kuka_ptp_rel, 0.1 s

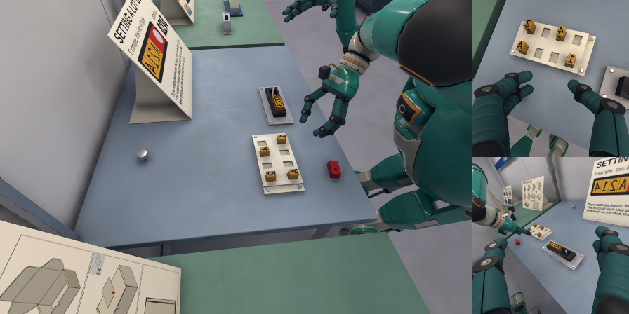R joints 45 53 32 124 -72 78 -93, 454 -217 230, 41 88 -23, 85 -46 -23, 126, tips 0 -75 146, 12 74 147, -12 74 147. L joints 143 48 -96 127 -86 97 43, 422 113 88, 38 40 -84, 52 -84 -16, 52, tips 0 35 145, 12 -34 146, -12 -34 146. Torso joints 379. Base. Camera 545 587 495, 10 -63 -77, -99 -16 0

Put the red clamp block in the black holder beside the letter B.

L: PTP_REL {A1 -0.21, A2 0.23, A3 -0.23, A4 -0.28, A5 1.87, A6 0.74, A7 2.91}
L: GRIP(51.9)
